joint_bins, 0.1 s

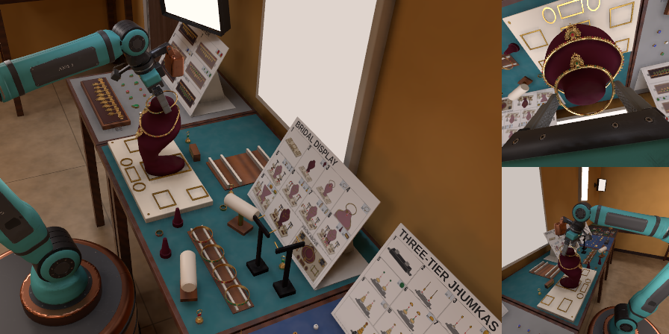R joints -29 -26 109 -3 77 9, 409 181 277, 33 12 -94, -34 94 0, 101. Camera 473 -1267 1125, 12 79 -60, 99 -11 6

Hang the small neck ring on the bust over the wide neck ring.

128 128 130 128 126 128 212
